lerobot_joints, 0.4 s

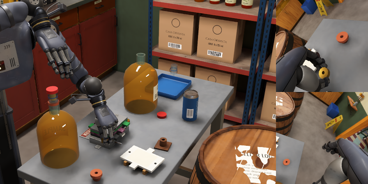R joints 116 13 -80 96 -100 98 -99, 494 34 459, 0 0 -100, 100 0 0, 96, tips 15 -12 123, 21 106 124, 4 106 125, -13 107 122, -28 104 102. L joints 10 28 -16 120 21 -83 18, 488 209 85, 0 1 -100, -99 17 0, 21, tips 15 -29 124, 24 -64 125, 6 -65 125, -10 -43 56, -22 -42 51. Torso joints 817. Camera 1517 -562 987, -65 60 -47, 68 73 0
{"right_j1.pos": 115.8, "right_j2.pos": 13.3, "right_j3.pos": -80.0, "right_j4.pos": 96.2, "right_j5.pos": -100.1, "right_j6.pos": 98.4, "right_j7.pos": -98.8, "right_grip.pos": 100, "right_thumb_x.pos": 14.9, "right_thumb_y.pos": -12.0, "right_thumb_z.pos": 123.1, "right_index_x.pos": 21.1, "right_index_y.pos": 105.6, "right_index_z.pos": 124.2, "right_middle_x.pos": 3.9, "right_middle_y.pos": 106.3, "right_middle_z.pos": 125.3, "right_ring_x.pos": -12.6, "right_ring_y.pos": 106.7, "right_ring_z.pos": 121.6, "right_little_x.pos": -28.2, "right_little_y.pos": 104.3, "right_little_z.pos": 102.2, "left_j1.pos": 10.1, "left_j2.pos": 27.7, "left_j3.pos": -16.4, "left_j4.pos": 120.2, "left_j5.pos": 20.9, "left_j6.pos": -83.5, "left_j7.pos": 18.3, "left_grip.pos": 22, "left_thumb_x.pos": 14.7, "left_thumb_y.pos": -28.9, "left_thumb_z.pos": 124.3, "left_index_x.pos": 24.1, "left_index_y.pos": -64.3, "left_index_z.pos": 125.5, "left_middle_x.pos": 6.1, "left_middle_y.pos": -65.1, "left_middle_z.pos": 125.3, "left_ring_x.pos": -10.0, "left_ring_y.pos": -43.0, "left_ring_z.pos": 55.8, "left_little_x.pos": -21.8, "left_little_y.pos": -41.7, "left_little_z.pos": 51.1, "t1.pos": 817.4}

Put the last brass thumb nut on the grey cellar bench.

{"right_j1.pos": 115.8, "right_j2.pos": 13.3, "right_j3.pos": -80.0, "right_j4.pos": 96.2, "right_j5.pos": -100.1, "right_j6.pos": 98.4, "right_j7.pos": -98.8, "right_grip.pos": 100, "right_thumb_x.pos": 14.9, "right_thumb_y.pos": -12.0, "right_thumb_z.pos": 123.1, "right_index_x.pos": 21.1, "right_index_y.pos": 105.6, "right_index_z.pos": 124.2, "right_middle_x.pos": 3.9, "right_middle_y.pos": 106.3, "right_middle_z.pos": 125.3, "right_ring_x.pos": -12.6, "right_ring_y.pos": 106.7, "right_ring_z.pos": 121.6, "right_little_x.pos": -28.2, "right_little_y.pos": 104.3, "right_little_z.pos": 102.2, "left_j1.pos": 14.6, "left_j2.pos": 30.2, "left_j3.pos": -20.4, "left_j4.pos": 108.2, "left_j5.pos": 35.3, "left_j6.pos": -72.0, "left_j7.pos": -0.5, "left_grip.pos": 7, "left_thumb_x.pos": 16.8, "left_thumb_y.pos": -45.3, "left_thumb_z.pos": 119.6, "left_index_x.pos": 22.8, "left_index_y.pos": -56.2, "left_index_z.pos": 122.7, "left_middle_x.pos": 5.8, "left_middle_y.pos": -58.2, "left_middle_z.pos": 122.7, "left_ring_x.pos": -10.1, "left_ring_y.pos": -43.3, "left_ring_z.pos": 55.6, "left_little_x.pos": -21.2, "left_little_y.pos": -40.9, "left_little_z.pos": 51.7, "t1.pos": 817.4}
